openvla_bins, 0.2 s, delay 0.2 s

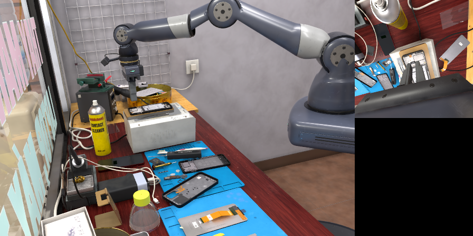R -161 -77 1135, 6 93 35, -29 -32 90, 11. Camera 517, -7 -93 -36

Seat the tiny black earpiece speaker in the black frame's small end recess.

128 129 129 128 128 128 21
